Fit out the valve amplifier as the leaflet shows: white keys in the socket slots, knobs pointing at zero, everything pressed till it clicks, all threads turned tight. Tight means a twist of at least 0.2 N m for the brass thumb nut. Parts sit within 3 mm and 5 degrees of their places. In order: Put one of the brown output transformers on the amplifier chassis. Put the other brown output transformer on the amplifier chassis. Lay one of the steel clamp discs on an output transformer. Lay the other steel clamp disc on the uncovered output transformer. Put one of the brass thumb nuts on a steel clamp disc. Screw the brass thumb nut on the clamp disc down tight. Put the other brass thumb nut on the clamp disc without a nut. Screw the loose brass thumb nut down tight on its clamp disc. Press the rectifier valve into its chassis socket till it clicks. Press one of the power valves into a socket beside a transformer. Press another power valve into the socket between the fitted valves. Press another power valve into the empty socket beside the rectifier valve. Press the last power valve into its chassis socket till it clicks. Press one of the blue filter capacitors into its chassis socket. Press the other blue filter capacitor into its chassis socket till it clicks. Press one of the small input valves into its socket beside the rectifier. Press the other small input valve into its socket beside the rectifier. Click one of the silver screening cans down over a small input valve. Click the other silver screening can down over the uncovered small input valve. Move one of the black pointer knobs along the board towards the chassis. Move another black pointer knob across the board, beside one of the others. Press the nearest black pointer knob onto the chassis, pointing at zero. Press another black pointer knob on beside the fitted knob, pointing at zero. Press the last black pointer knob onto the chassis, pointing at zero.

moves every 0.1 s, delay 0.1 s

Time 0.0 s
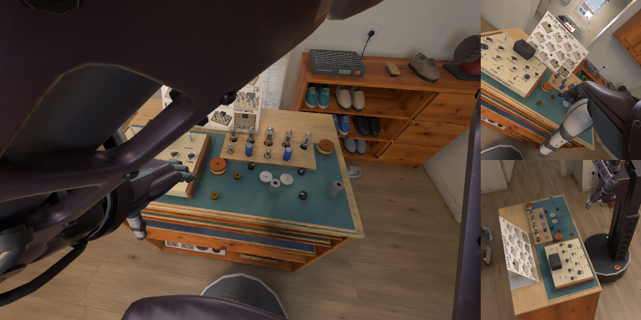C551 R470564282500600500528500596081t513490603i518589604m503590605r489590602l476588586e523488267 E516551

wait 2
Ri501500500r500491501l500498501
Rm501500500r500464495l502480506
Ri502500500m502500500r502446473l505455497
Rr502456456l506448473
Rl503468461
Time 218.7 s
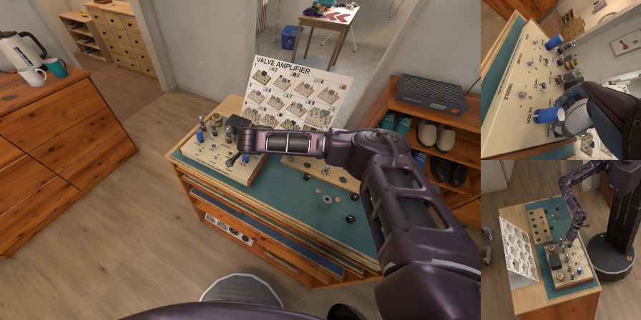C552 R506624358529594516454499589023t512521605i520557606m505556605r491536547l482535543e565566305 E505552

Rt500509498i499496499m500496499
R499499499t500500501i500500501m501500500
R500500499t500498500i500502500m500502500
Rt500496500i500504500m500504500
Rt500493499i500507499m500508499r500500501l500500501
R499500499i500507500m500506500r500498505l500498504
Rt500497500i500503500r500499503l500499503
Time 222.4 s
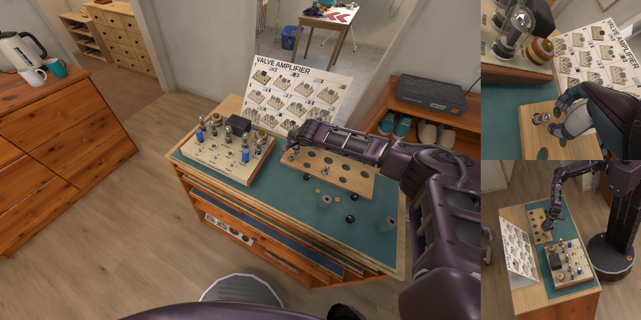C551 R554633368521598503484500599028t513520604i520559605m505560605r492534555l482533550e587568293 E505552

R500522499t500507499i499496500m500497500r500500499l500500499
R499515499t500501500i500500501m500501501r500500501l500500501
R499506499t500498501i500501500m500500501
R499501499t500496501
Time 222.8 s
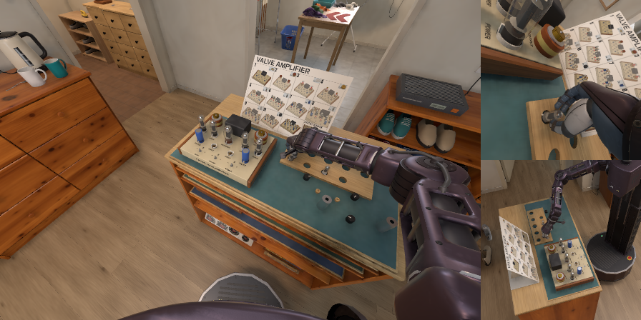C551 R554639368521598503484500599023t513523604i520558606m505559605r492534555l482533550e586572293 E505552

hold
Rt500505500i500495500m500495500
Ri500495500m500494500
Rt500506500i500495500m500494500
Rt500505500i500495500m500494500
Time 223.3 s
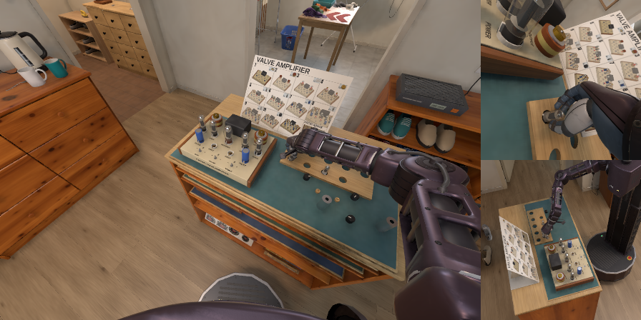C551 R554640368521598503484500599017t513525605i520554605m505554606r492534556l482533551e586572293 E505552

Rt500505500i500495500m500494500
Rt500500499i500498500m500496500
Rt500507498i500498499m500497498r500500499l500500499
R499500499t501513496i499496498m500496497r500500497l500500498
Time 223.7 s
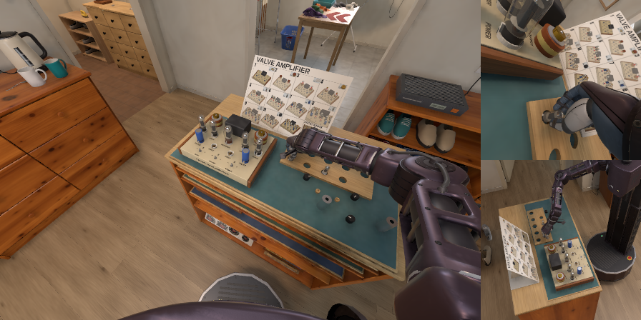C551 R554639368521598503484500599014t513525605i520552606m505551606r492534556l482533550e586572293 E505552

Rt502518494i499494497m500494496l501500498
Rt501516495i499493498l501500498
Ri499492498m500492497r500500498l501501498
Rr500500498
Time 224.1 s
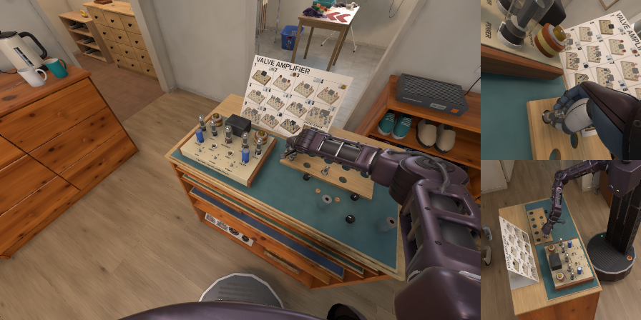C551 R554640368521598503484500599011t513528604i520552605m505551605r492534553l483533548e586572293 E505552

Rr500500498l500500498
hold
Rr500500498l500500498
R499497499
R499485499e504489500
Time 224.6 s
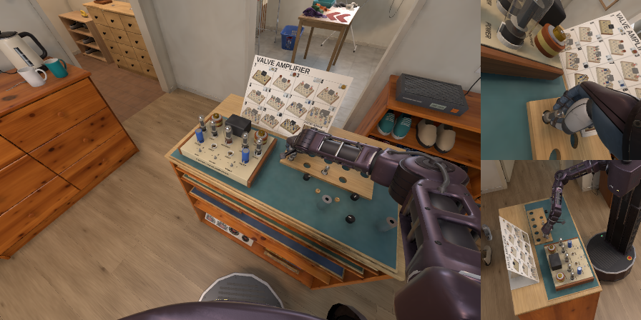C551 R554639368521598503484500599011t513528604i521551605m506551606r492534550l482533545e586572293 E505552

R499470499t502515495r500501498l500501498e507480501
R499455499
R499446499
R497442499
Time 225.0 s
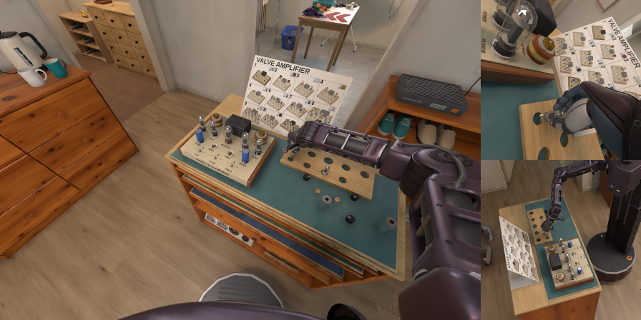C551 R554626368521598503484500599011t513528604i521551605m506551606r492534548l482534543e590562292 E505552

R494444500r500501499l500501499
R481451501500496500500
R466462502500493500500e487480512
R452477504500490500500e478488517
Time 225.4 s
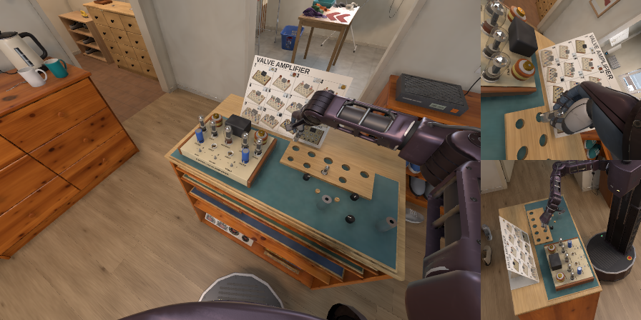C551 R549605369520598504481500598011t513528604i521551605m506551606r492535547l482535542e588553294 E505552

R446491505500488499500e472495519
R443499505500487500500e468500520
R443501504500487500500e465501520
R443500504500487500500
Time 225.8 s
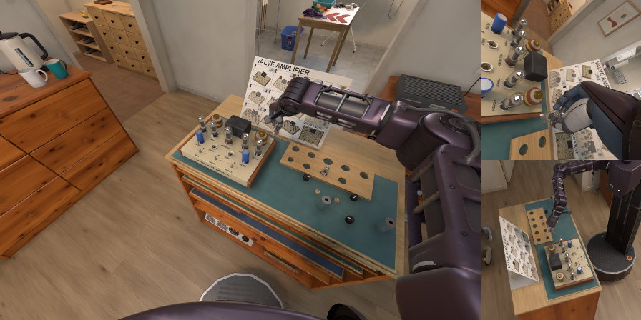C551 R528603371520598507465500594011t513528604i521551605m506551606r492535547l482535542e576553302 E505552

R442499504500487500500
R442499505500487500500
R442501504500488501500
R443501504501488501500e455502511
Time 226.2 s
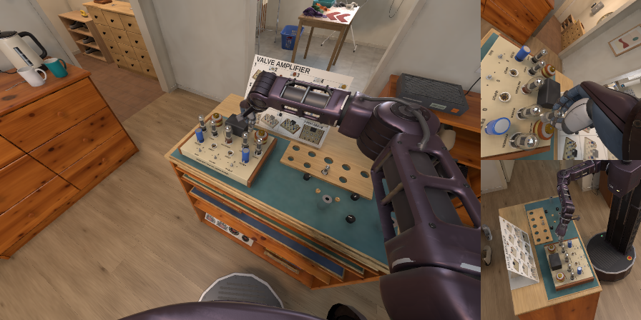C552 R505601373519598510448501585011t513528604i521551605m506551606r492535547l482535542e559553308 E505552

R444501504501487500500e453501508
R444506505501487500500
R448516504500489500500
R463531503501492500500
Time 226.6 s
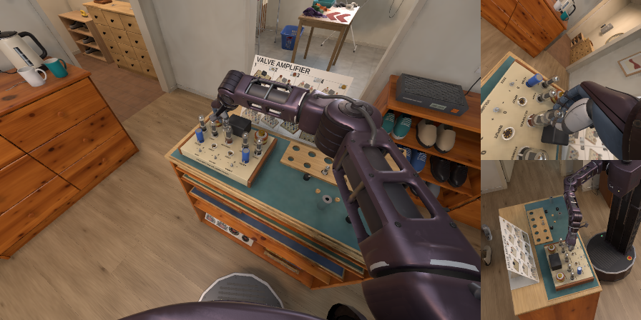C551 R482604376516598513434501575011t513528604i521551605m506551606r492535547l482535542e539556310 E505552

R479543501501495500500
R492543500
R498536499
R500520499
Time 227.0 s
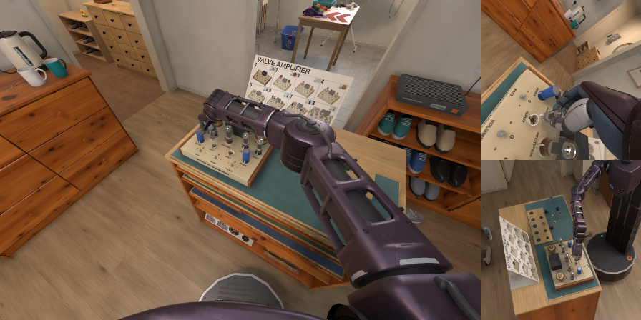C552 R474620377516598514430501571011t513528604i521551605m506551606r492535547l482535542e531566308 E505552

hold
hold
hold
hold
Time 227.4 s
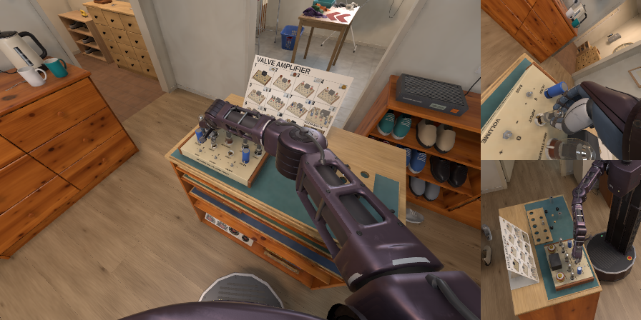C552 R474623377515598515430501571011t513528604i521551605m506551606r492535547l482535542e531567308 E505552

R500500499
hold
R501500499
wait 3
R500500499500499502500
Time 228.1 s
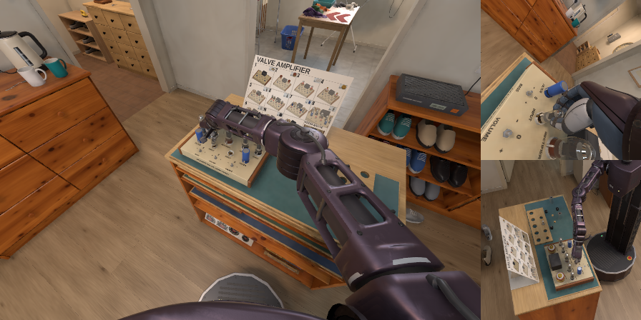C552 R474623377515598515430501571011t513528604i521551605m506551606r492535547l482535542e531567308 E505552

R501500499500498503500
R501501500499498503500
R501501500499498503500
R500506499
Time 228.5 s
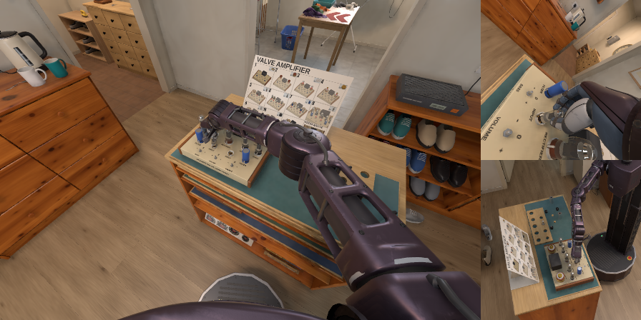C552 R475624377511598514428498569011t513528604i521551605m506551606r492535547l482535542e532568308 E505552

R500510499
R500509499
hold
hold
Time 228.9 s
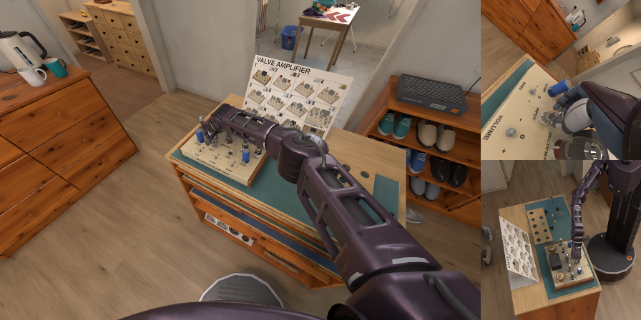C551 R475627377510598514427498569011t513528604i521551605m506551605r492535547l482535542e532570307 E505552

Rt503518493i498490496m499491496l500500501
R499501499t504528487i497485494m499486493
R500505499t505533483i496483492m499484491
R500509499i496482492m499483491r499501500
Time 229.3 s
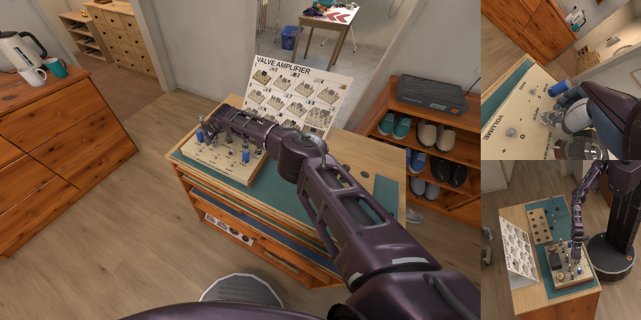C551 R475627377510598514427497569010t513528604i520551605m506550605r492535547l481535543e532570307 E505552

R500513500
R500517500t505533482
R501517500t504534482i501482493l500500499
hold
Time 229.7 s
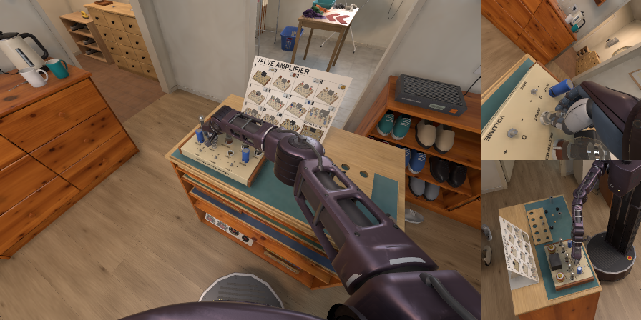C551 R474628378510598515427496569009t512528604i518551605m504550605r491536547l481535543e530572308 E505552

hold
hold
Rt504532483i494487494
R500509501t504527487i494490496m500486494
R500500501t503524490i495491497m501488495e503494502
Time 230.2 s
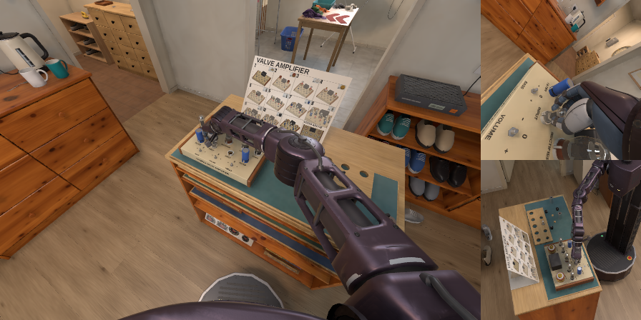C551 R474628378510598515427497569008t512529604i522549605m504550605r491536547l481535542e530572308 E505552

R500496501t503521491i497491496m501489495
Rt503519493i498491497m502489496
R500497500t502518493m500490496
Rt502518494i498492497m500491496
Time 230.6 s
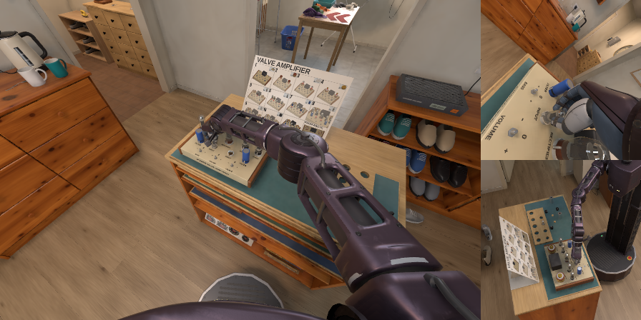C551 R475627376510598514427498569010t513528604i521550605m505551605r491536547l481535542e532570307 E505552

Rt501517494
R500498500t501512496i498494498m500493497
R500499500t500504498i499498499m501498499
R500500500t500499500i500501500m500501500
Rt500497500i500503500m500503500
R500500500t500496500i500505500m500505500
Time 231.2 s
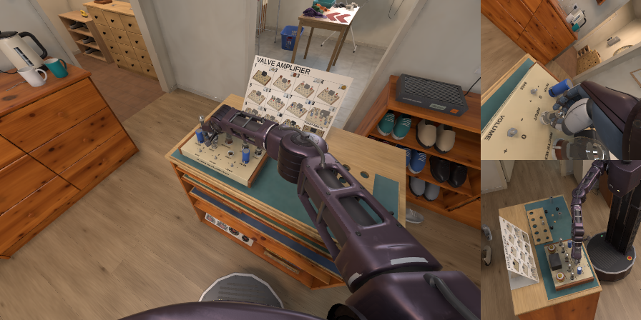C551 R475628377510598514427498569014t513526604i521552606m504552605r491536547l481535542e532570307 E505552

Rt500492500i500509500m501509500r500498502l501499503
Ri499508500m501506500r500499502l500499502
Rt500496500i499504500r500498505l501498505
Ri499500500l500499502
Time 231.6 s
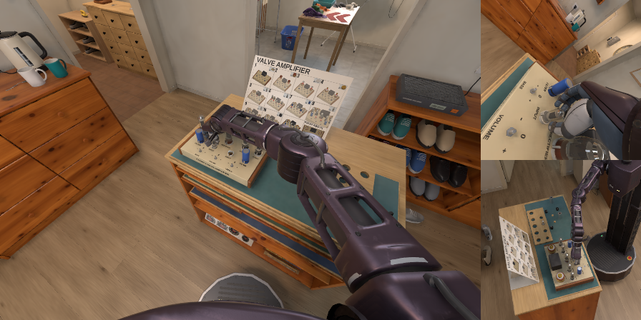C552 R475628377510598514427498569029t513519604i520561606m505560605r491535550l481534545e532570307 E505552

Rl501498503
R499499499r500500502l501499502
hold
Rr500500502
Rl500500501
Rr500500502
hold
R500491499l500501501
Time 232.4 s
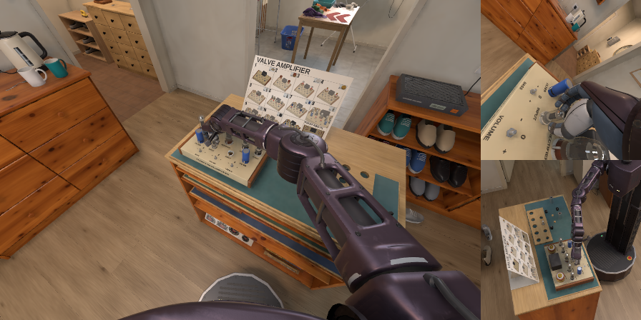C552 R475628377510598514427498569028t513519604i520560606m505560605r491534555l482532549e531570307 E505552

R500477499
R506465497t500499500i500501500m500501500
R516458495
R530463492500499500500
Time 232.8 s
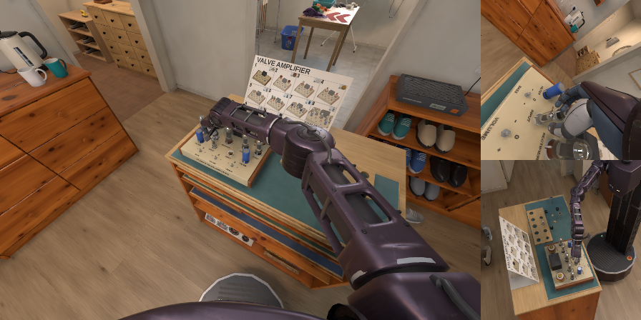C552 R476618376510598514427498569029t513519604i520560606m505560605r491534556l482533550e539563309 E505552

R544478489500497499500
R553492486500496499500e557492495
R556498486499497499500e556494490
R556499486499497499500e553497486
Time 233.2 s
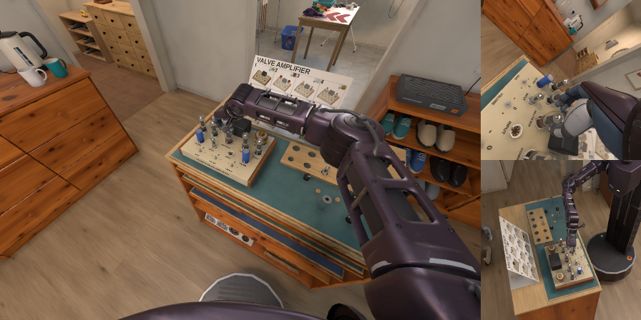C552 R494610372511598516425498566030t513518604i520561606m505561605r491534556l482533550e561559307 E505552

R555500486499497499500e550500482
R556499486500496500500e549498479
R556500485500496500500
R556500485500497499500
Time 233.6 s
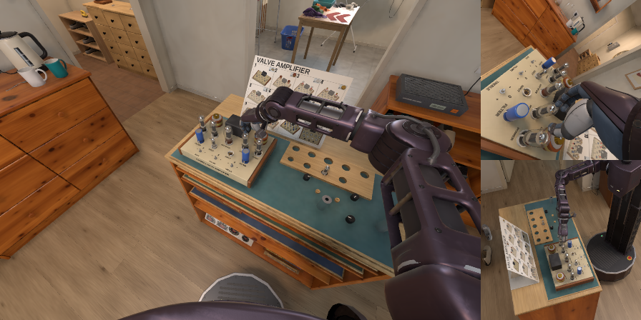C552 R517609367510598516422498562030t513518604i520561606m505561605r491534556l482533550e581559299 E505552

R554500486499497499500
R554500487499497499500
R555499486500497499500
R555499486500497499500
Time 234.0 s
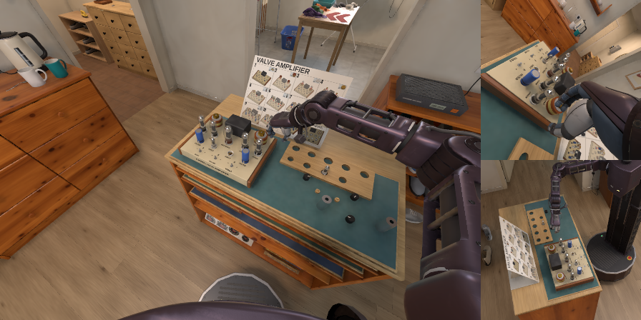C551 R540609361511598516419499559030t513518604i520561606m505561605r491534556l482533550e596559287 E505552

R555499486500497499500e526498471
R554499486500497499500e523496472
R553499486500497499500
R553503487500497499500
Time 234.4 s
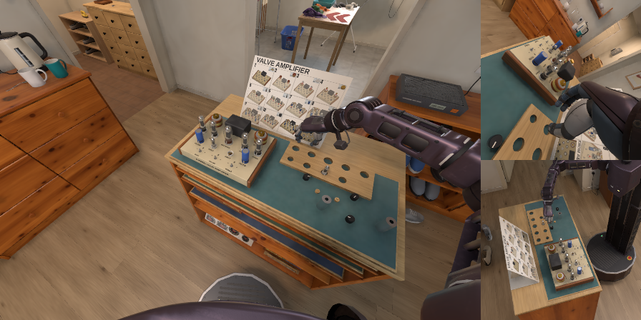C551 R562609356511598518417499555030t513518604i520561606m505561605r491534556l482533550e605558276 E505552

R553509487500497499500
R543521489500497499500
R528537493
R513545497
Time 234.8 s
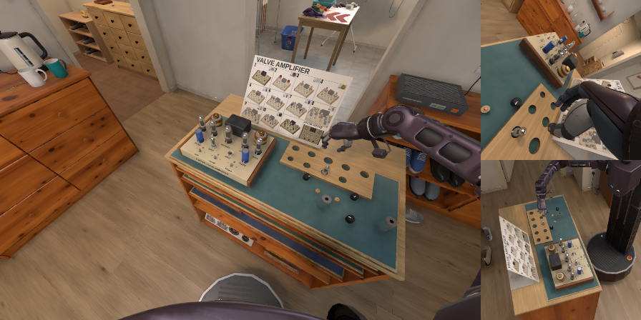C551 R582615351511598518415500552030t513518604i520561606m505561605r491534556l482533550e608562269 E505552

R504541499
R500527499
R499512499
hold
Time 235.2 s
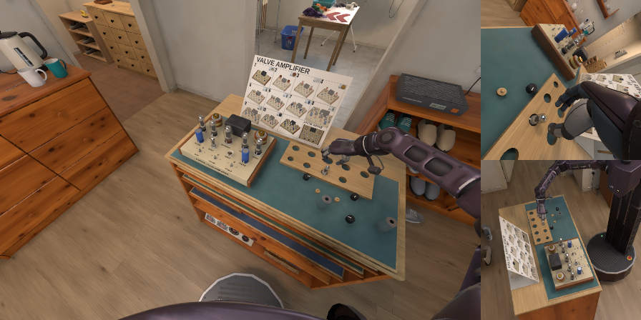C551 R584629351511598518415500552030t513518604i520561606m505561605r491534556l482533550e607567270 E505552

hold
hold
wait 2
R498499500
hold
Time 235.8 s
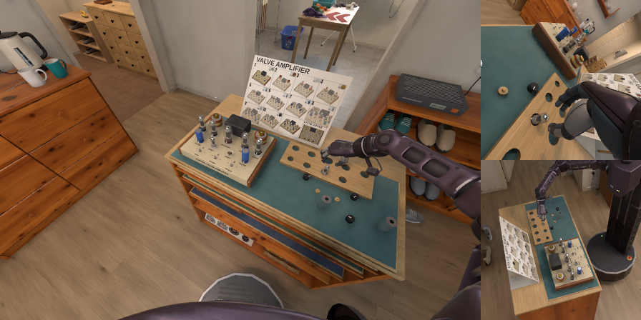C551 R584630351511598518415500552030t513518604i520561606m505561605r491534556l482533550e607567270 E505552

hold
hold
R500511499t500503500i500498500m500498500e498502503
R501522498t501508499i499495499m500496499r500500498l501500499
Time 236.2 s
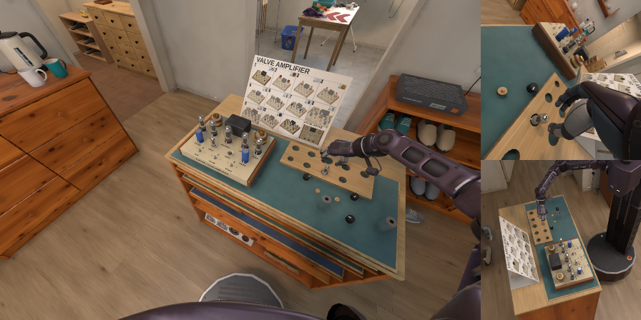C551 R584631351511598518414500552029t513519604i520560606m505560605r491534556l482533550e607568271 E505552

R501525499t500503500i500498500m500498500r501500500l501500500
R500520499t500499500
R499512499r500500501
hold
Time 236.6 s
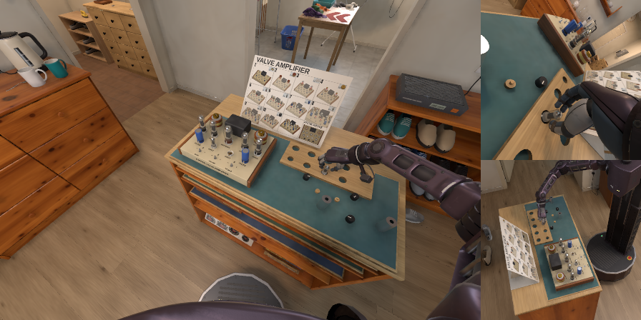C551 R585640351511598518414500552025t513521604i520558605m505558605r492534556l483533550e605572271 E505552

hold
Rt500504500i500494500m500495500
hold
Ri500494500m500494500
Rt500503501i500494500m500494500
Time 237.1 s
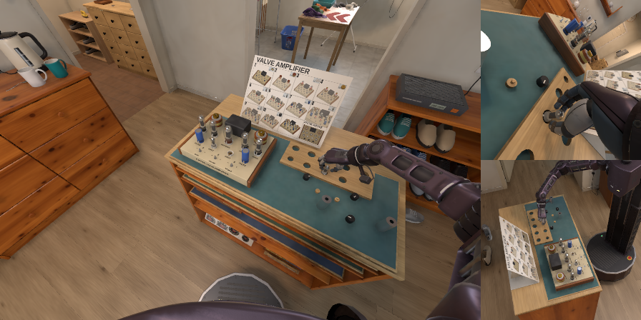C551 R585640351511598518415500552018t513523604i520553606m505554606r492534556l483533550e605572272 E505552

Rt500503501i500494500m500495500
Rt500499500m500494500
Rt500505499i499497499m500498499
Rt501512497i499496498m500497498r500500498l500500498
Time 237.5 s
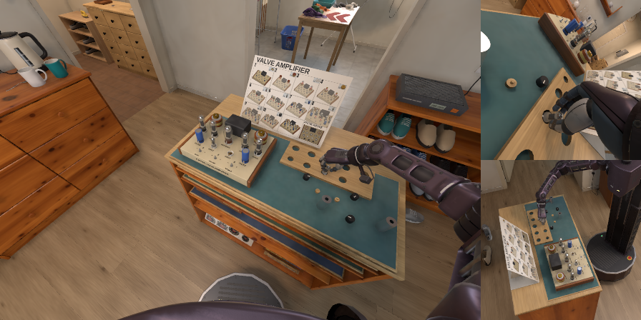C551 R585640351511598518415500552014t513522605i520549606m505549606r492534556l483533550e605572272 E505552

Rt502518494i499494497m500496496
Rm500494496r500500497l500500498
Rt501516495i498491497m500492497l500500498
Ri498490497r500500498
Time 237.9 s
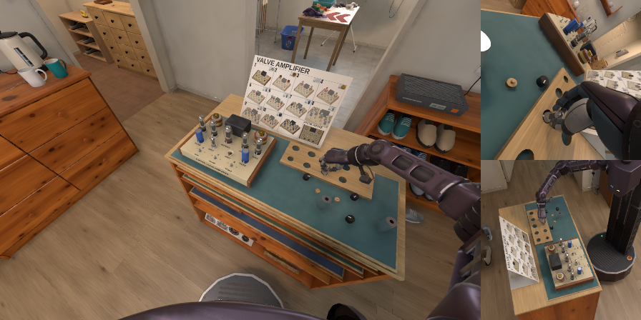C551 R585640351511598518415500552011t513526604i521550606m505550605r492534553l482533548e605572272 E505552

Rt501512496i498491497r500500498l501500498
Rt501511497i498493498m499494498r500500498
Rr500500498l500500498
Rr500500498l500500498
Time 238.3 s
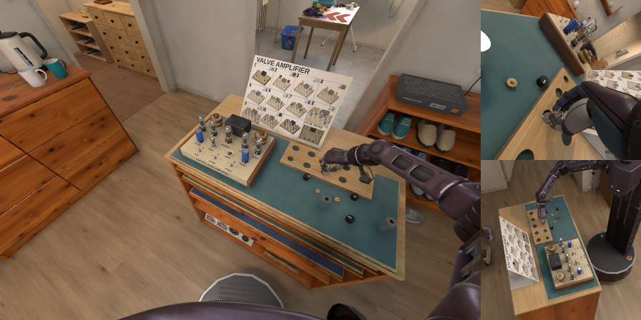C551 R585640351511598518415500552012t513525604i520549606m505550606r492534551l483533546e605572272 E505552

R499492499r500500498
R498478499
R492466500
R481459503500502500500
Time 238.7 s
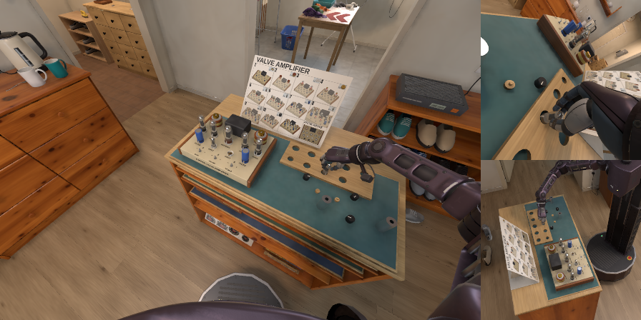C551 R584634351511598518415500552012t513525604i520549606m505549606r492533549l482533544e606568270 E505552

R468462505500504500500
R456470507500505500500e497483511
R449478508500506500500t501513496i499492497m500494497r500501499l500501499
R447480508500507500500t501515496m500493497
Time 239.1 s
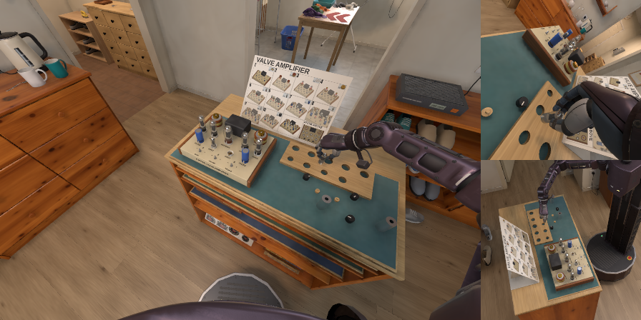C551 R571621353512598518418500557012t513525604i520549606m505549606r492533549l482533544e606561274 E505552

R447481508499507501500t501516495i498491497m500492496
R447481508500506501500r500501499l500501499
R447481508500506500500t501514496i498492497m500493497
R448481508500507500500t500512497i499493498m500495498e477490527
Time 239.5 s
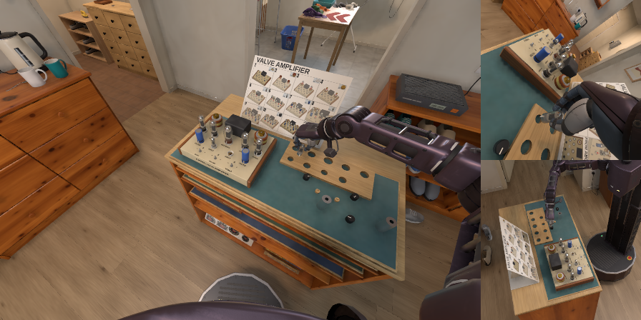C551 R550613357514598516423500564011t513525604i520549606m505549605r492535548l482535543e599559284 E505552

R448480508500507500500r499501499
R448480507500507500500
R447480508501507500500
R447481508501507500500
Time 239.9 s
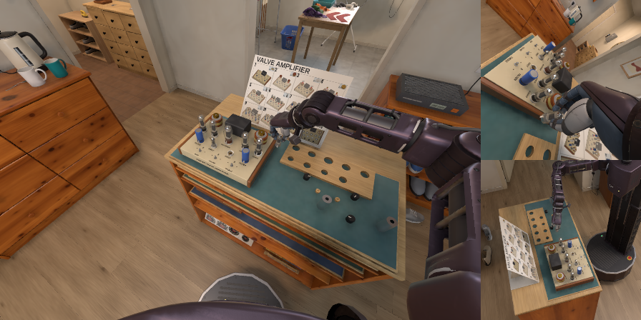C551 R529605360515598514430501571012t513525605i520549606m505550606r491536547l482535542e587555295 E505552

R447481508500506500500
R447481508500506500500
R447483508501507500500e454489521
R447488507501507500500e452490518
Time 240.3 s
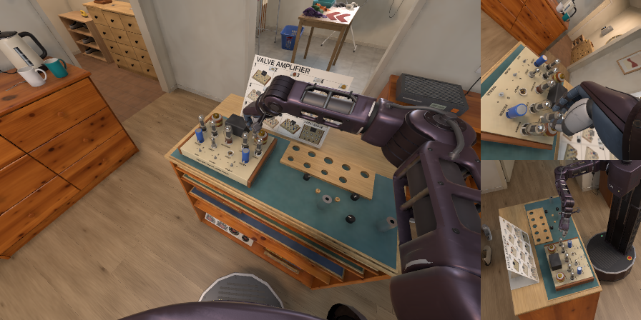C552 R508598364517598513437501577012t513525605i520549606m505550606r491536547l482535542e569552305 E505552

R454504506501506500500
R467526504t501514496i498492497m499493497
R483544502500502500500t502516495
R494553500m500492496
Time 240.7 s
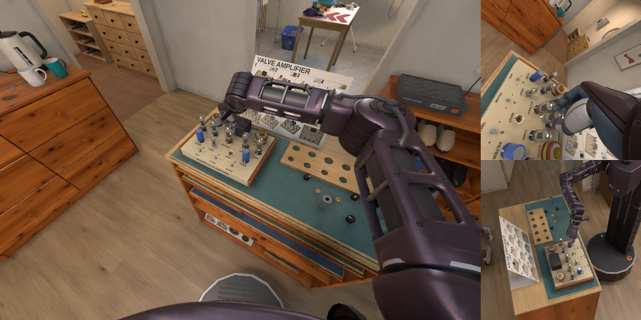C551 R492603367518598512442500582011t513525605i520549606m505549606r491536547l482535542e556556309 E505552

R499549499
R500540498i498491497r500501500e495521498
R500526498t501514496i498492497m499494497
R499512499t500512497i499494498m499495498
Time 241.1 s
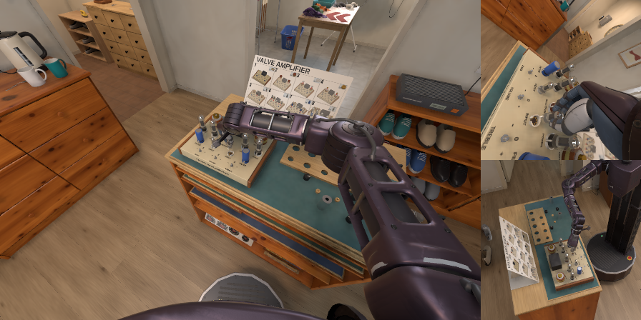C552 R491621367518598511443501582011t513525605i520549606m506549605r491536547l482535542e553565308 E505552

R499503499
hold
hold
hold
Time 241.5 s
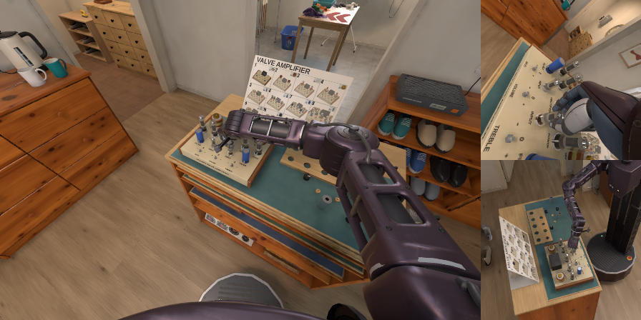C552 R491623367518598512443500582012t513525605i521549606m505549606r491536547l482535542e553566308 E505552

R499500499499499501500
R500500499498498501500
R500500500497497501500
R500500500497497501500
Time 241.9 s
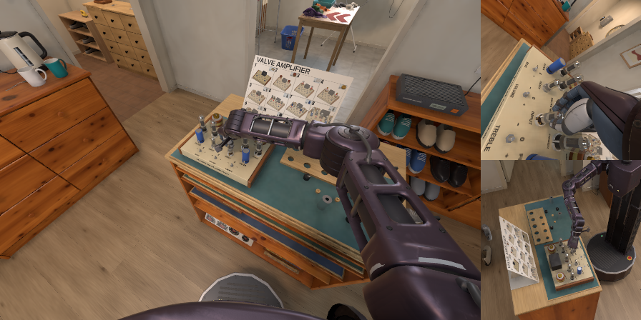C551 R491623367516598510441501581012t513525605i521549606m505549606r491536547l482535542e553566308 E505552

R499503499
R500506499
R500508499
R499508499
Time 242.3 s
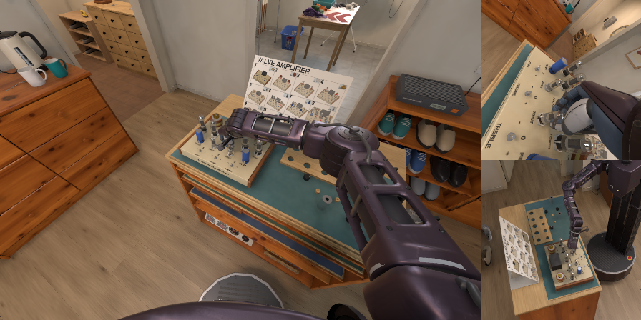C552 R491625367515598508439503580012t513525605i521549606m505549606r491536547l482535542e553567308 E505552

hold
R499502499
hold
hold
R499500499t502516495i498492497m500493497
